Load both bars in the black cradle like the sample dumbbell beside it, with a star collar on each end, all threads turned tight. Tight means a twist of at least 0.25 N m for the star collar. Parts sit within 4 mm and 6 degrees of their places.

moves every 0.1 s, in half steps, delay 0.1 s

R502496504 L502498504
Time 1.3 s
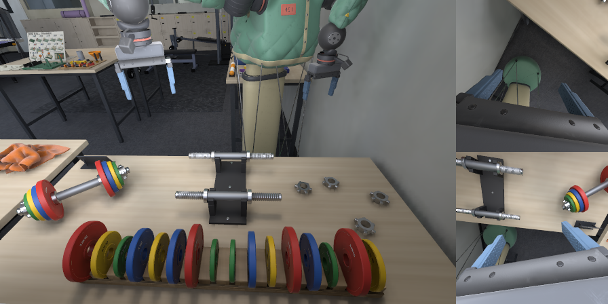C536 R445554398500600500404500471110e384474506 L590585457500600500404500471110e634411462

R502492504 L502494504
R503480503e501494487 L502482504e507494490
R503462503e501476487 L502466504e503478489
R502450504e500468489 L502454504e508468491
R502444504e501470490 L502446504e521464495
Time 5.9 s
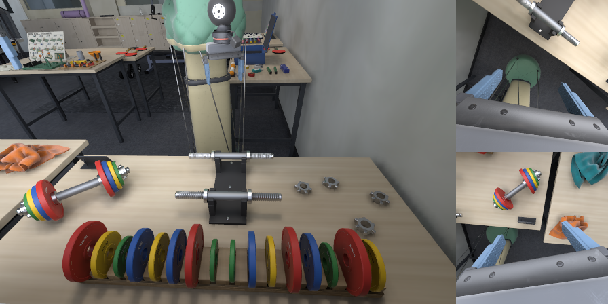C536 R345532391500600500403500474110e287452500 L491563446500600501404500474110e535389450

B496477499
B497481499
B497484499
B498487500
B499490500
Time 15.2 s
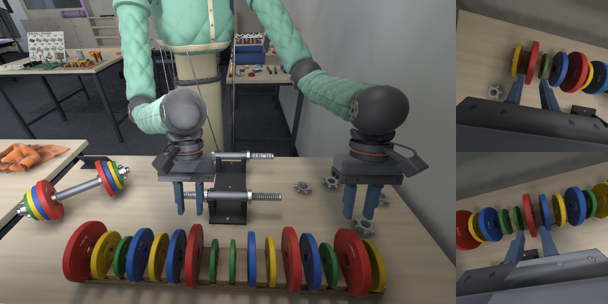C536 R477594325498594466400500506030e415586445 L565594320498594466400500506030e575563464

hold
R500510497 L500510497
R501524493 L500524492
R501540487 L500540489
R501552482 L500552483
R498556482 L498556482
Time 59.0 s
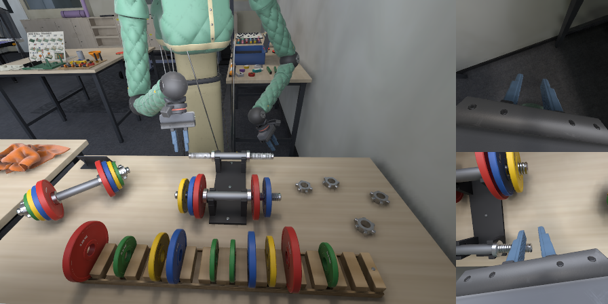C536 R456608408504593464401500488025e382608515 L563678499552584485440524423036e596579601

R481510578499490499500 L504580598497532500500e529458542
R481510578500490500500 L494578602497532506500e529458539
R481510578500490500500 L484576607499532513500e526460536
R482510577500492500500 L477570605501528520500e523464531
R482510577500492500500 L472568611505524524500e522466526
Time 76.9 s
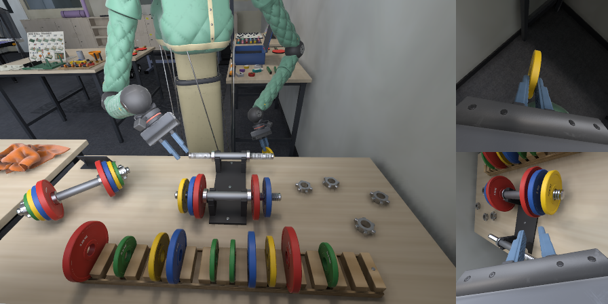C536 R463599382558576472419550470025e359599495 L551675494535581453415506447013e602571608

R511484450511500503500 L478378407498482487500e472544460
R511484450510502504500 L478378413501484490500e470544453
R511486450511502505500 L477376414503486491500e470546444
R510488452513504507500 L479374414503490494500e473546436
R510490452512504508500 L484374416501492499500e477544428
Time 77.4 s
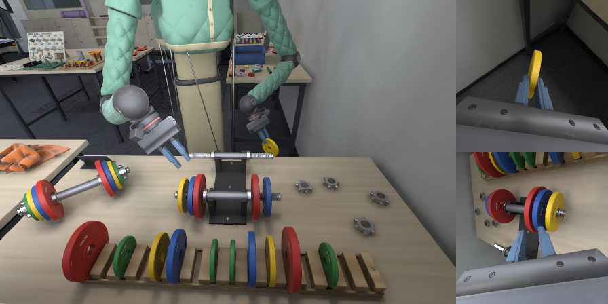C536 R466597368554582480416550477025e368597477 L546643470546580462423513437013e594583595

R513490452510504510500 L491372411500492500500e480540420
R516492451509506511500 L496372405e482538409
R517496450509508511500 L502378400497498500500e487532397
R518500449509508514500 L506386395499500501500e494528384
R520502447506508517500 L510404388504506504500e494522376
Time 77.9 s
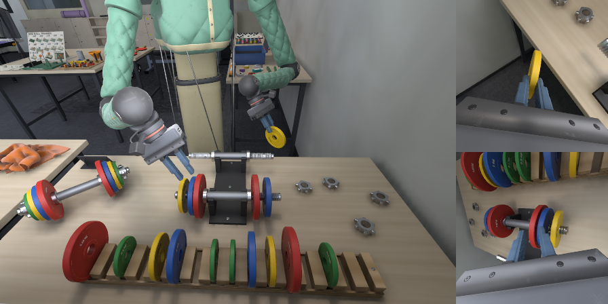C536 R471597353543589485410541487025e378592460 L547612443544582464425512435013e590592569

R521506446505510518500 L517420378509512505500e498512366
R526512447503512520500 L518444368514518508500e499502359
R524516448501512520500 L515466365517522511500e501492360
R527520448498512520500 L513478358520528514500e501482357
R527522448495512520500 L509490357522534515500e498476360
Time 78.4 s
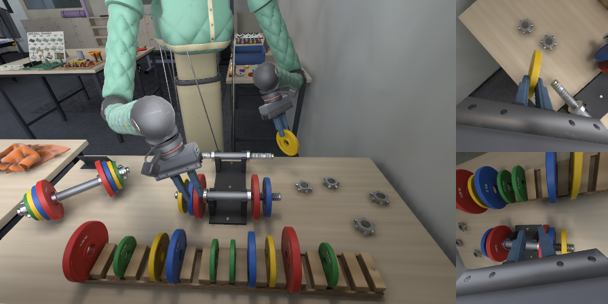C536 R478601339526595483403525497025e390585445 L551603409529591471413512452013e589591532

R527524448492510520500 L499502359516540515500e492472371
R528524450489510520500 L485510362507542515500e489472384
R527524454486510520500 L473516369500544514500
R523524458486508517500 L465522389496540510500
R520516464486504515500 L465522412492534506500
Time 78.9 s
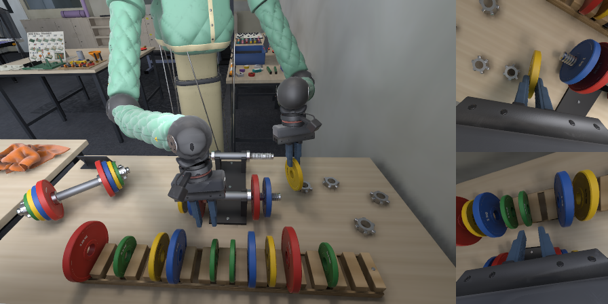C536 R486610325505596473400507504025e402579436 L547609372505596472401502490013e586585504

R515512473489504512500 L470520433490528502500
R509504481490502507500 L479514458492520500500
R505502491493500504500 L484506476496512502500
L491500492
hold
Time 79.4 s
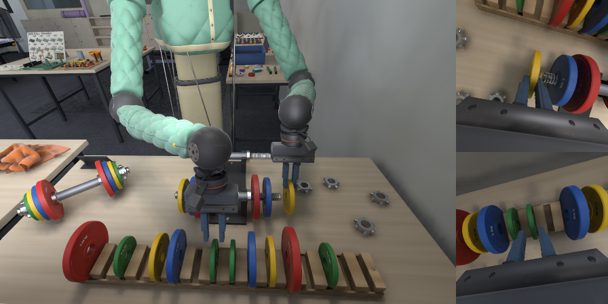C536 R489612320498594466400500505025e406577433 L541614360498595467400500506013e583583497

hold
L500494503497500500500
hold
L499492501497500500500
L497492503
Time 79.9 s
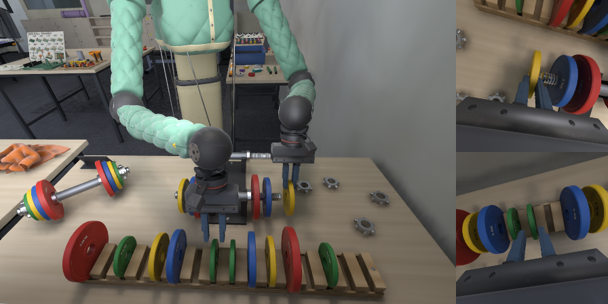C536 R489612320498594466400500505025e406577433 L542614360498594466400500506013e583583497

hold
L500492503499500499500
L499492501
R499494504
hold
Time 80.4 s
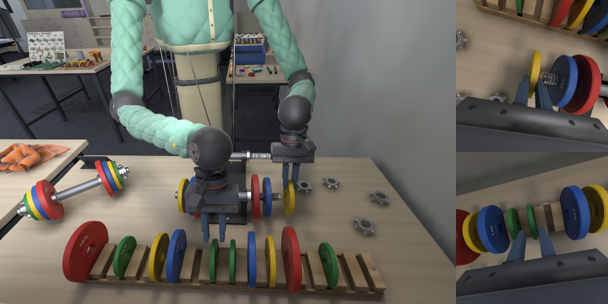C536 R489612320498594466400500505025e406578433 L542614360498594466400500506013e583583497

hold
R497496503 L493494504
L485494505
L479494505
L477494503
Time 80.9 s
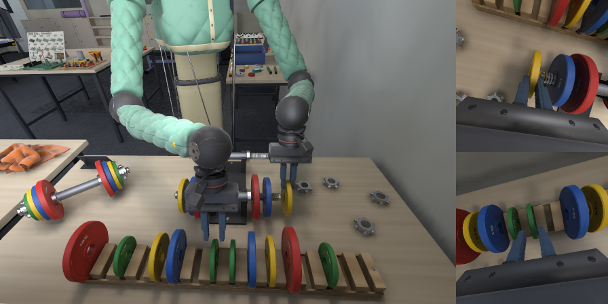C536 R489612320498594466400500505025e406578434 L539614361498594466400500506013e582584497

L480494503
L483492503
L489492503
hold
hold
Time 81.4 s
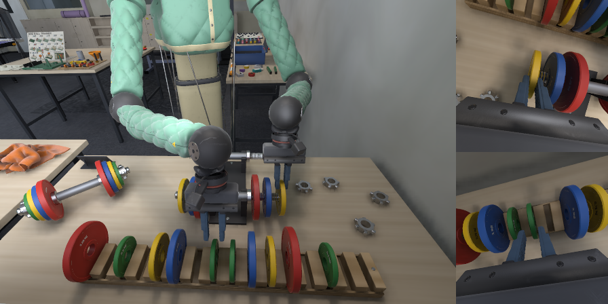C536 R489612320498594466400500505025e406578433 L536614361498594466400500506013e580584497

hold
L500492503497500500500
L497492503
L490492504
L480492503
L472492504
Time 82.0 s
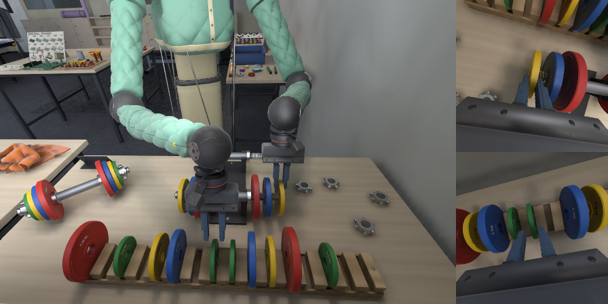C536 R489612320498594466400500505025e406578433 L534614361498594466400500506013e579585497

L469492504
L475492503
L480496503500500500510
L487496502500500500505
L493496502
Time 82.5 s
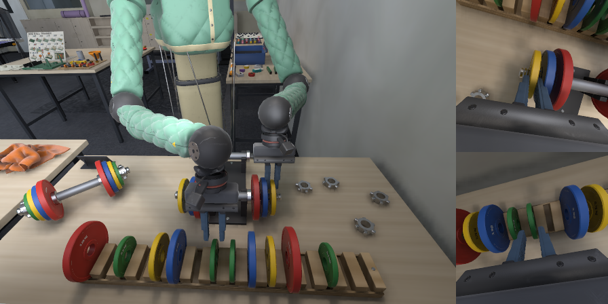C536 R489612320498594466400500505025e406578433 L529614361498594466400500506023e576586496

hold
hold
hold
hold
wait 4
L500496506
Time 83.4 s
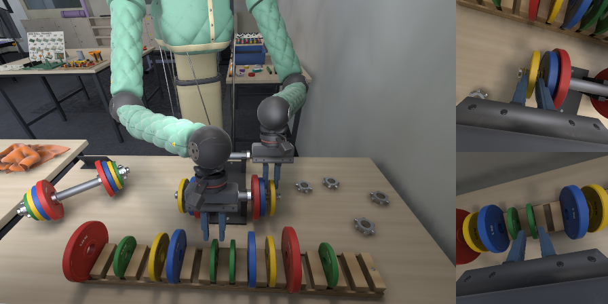C536 R489612320498594466400500505025e406578433 L528614361498594466400500506018e576586496

hold
hold
hold
L499484499
L498472493
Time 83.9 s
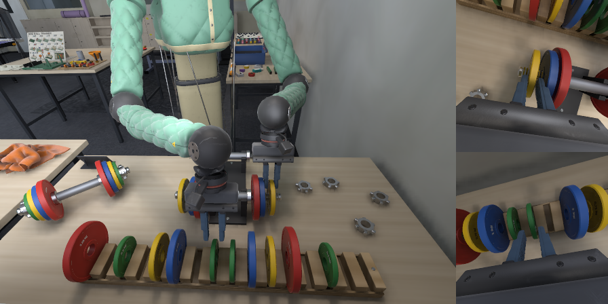C536 R489612320498594466400500505025e406578433 L528613361498594466400500506018e577586496

L500458486
L502450480500500500507
L515462464
L527480446
L542498430
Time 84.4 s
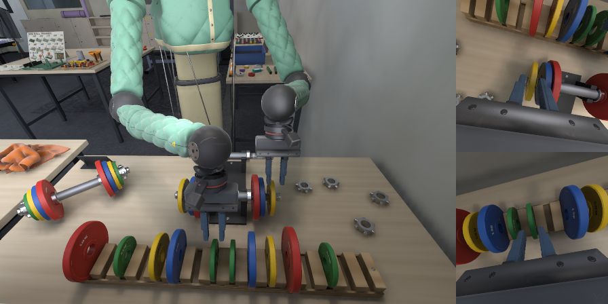C536 R489612320498594466400500505025e406578433 L532604352498594466400500506025e576581487

L550510421
L553514418
L550514418
L550512421
L549510425
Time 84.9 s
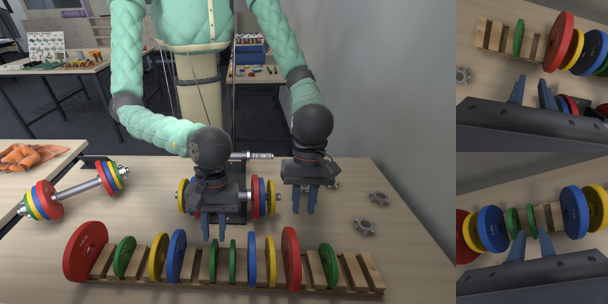C536 R489612320498594466400500505025e406578433 L547609328498594466400500506025e574571472

L541510437
L534506450
L522502468
L511500483
L507498493
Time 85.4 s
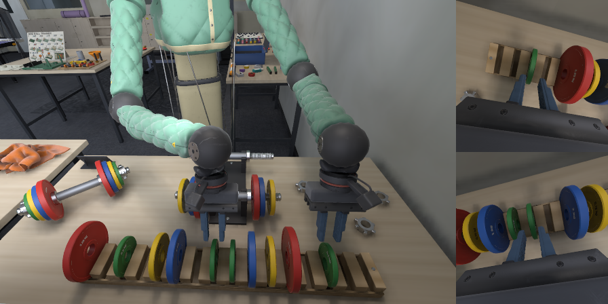C536 R489612320498594466400500505025e406578434 L554611317498594466400500506025e571564463

hold
hold
hold
R499504499 L499506499
R496514496 L498516496
R494526492 L497526492
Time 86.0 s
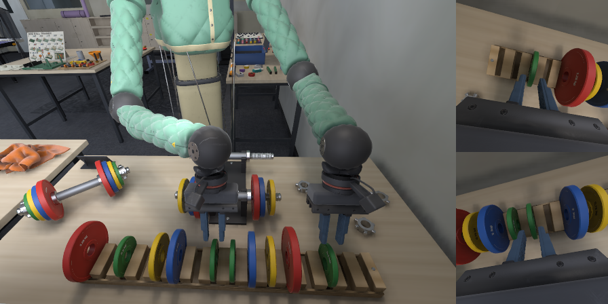C536 R488613320499594466400500505025e406578434 L554613316498594466400500506025e570563462

R496532490501502501500 L497532489
R498524493 L497524492
R498514496 L498514496
hold
L500496503
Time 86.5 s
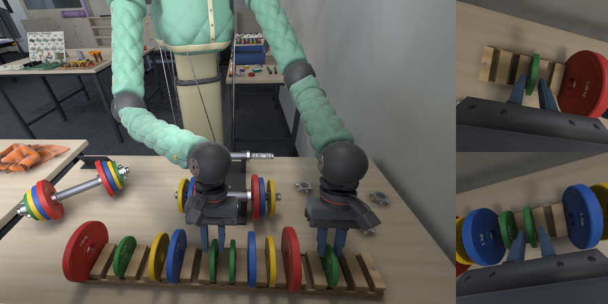C536 R488620317498594467400500506025e407578434 L554620313498594466400500506025e567563460

R500496503499500499475 L500496503500500500475
hold
hold
hold
hold
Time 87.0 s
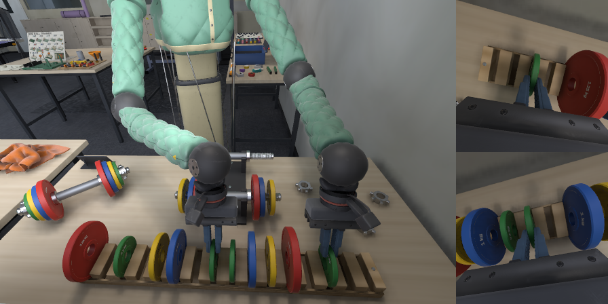C536 R488620317498594466400500506011e407578434 L554620313498594466400500506011e567563460

hold
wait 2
R499486504 L500484506e498484484
R499472510 L500472511
R501444520 L500452517
R497422533 L496440527
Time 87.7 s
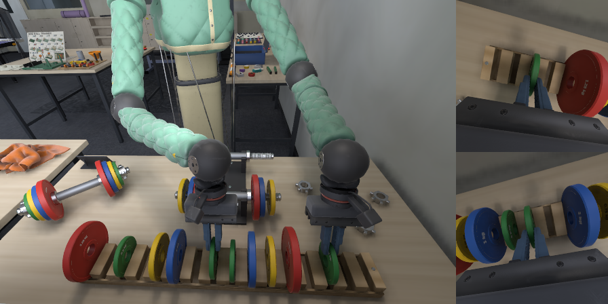C536 R488615319498594466400500506011e406578434 L554616315498594466400500506011e570563461

R484410546 L493448543
R470416555e469498501 L486470558499500501500
R452434562 L478492576
R437456564 L475506587
R428470567 L473514593
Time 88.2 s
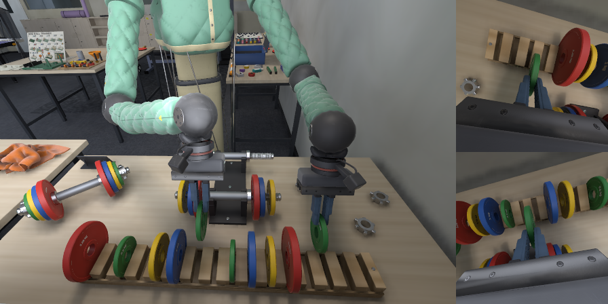C536 R478597334498594466400500506011e393581439 L550610332498594466400500506011e577572475

R427474566 L471514594
R427476566 L471512588
R425478567 L475512584
R425486570e429508540 L478510573
R428496570 L483506558
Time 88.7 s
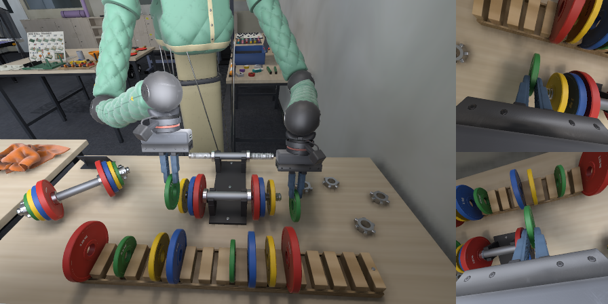C536 R458592352498594466400501506011e373586452 L543614355498594466400500506011e581582494

R441516565 L488502539
R458538556 L493500521e502500504
R480560542 L499500510e501496496
R499572530
R510566518
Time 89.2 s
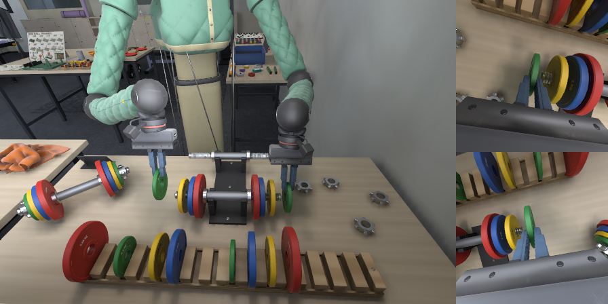C536 R449607365498594466400500506011e361590466 L541616360498594466400500506011e583584498

R514552511
R511532505
R507516504
R503504503
R502496504
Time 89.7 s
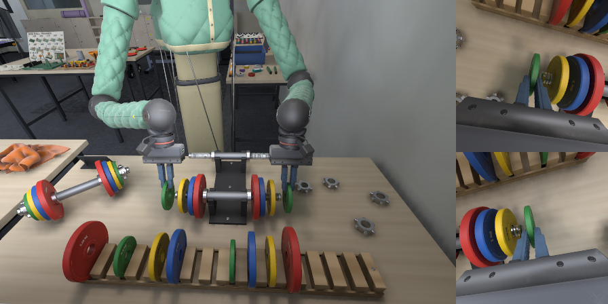C536 R451615366498594466400500506011e362592470 L541616361498594466400500506011e583584498

hold
L500494503
hold
hold
hold
R501494501
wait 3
R507494504499498501500 L494494503
R514494502 L487494505
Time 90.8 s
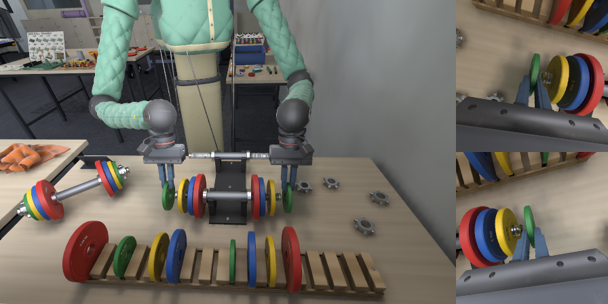C536 R452615366498594466400500505011e363592469 L540616361498594466400500506011e582584498

R518492501 L483494506
R520492502 L482494505
R518494504 L483494503
R514494502 L487494502
R509494503 L492494503
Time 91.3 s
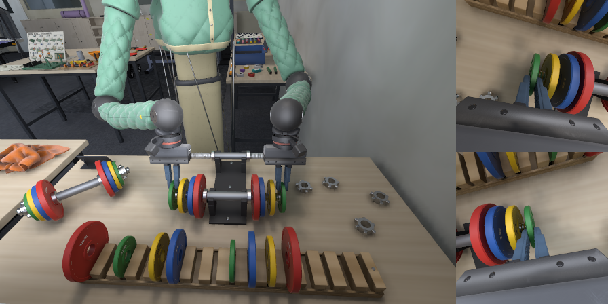C536 R456615366498594466400500505011e367593468 L536616361498594466400500506011e580584497

hold
hold
hold
R507494501 L494494503
R514494502 L489494503
R516494501 L486494503
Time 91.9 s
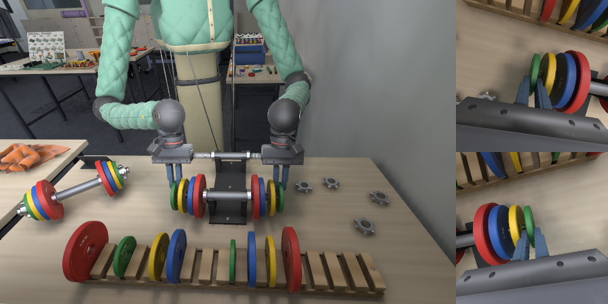C536 R458615366498594466400500506011e368593467 L534616361498594466400500506011e579585497

R513496501500500500510 L486496503500500500510
R510496501500500500505 L490496502499500501505
hold
hold
hold
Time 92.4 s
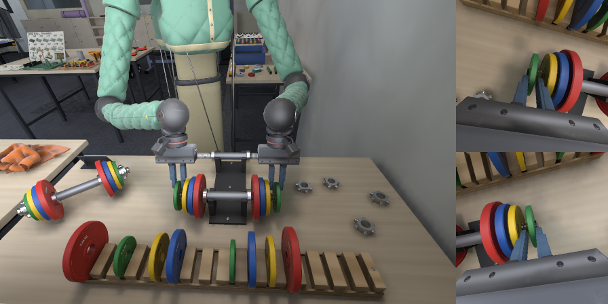C536 R460615365498594466400500506016e370593467 L532615361498594466400500506016e578585497

hold
hold
R500498503
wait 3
R500486497 L500486500
R500472494 L500474494
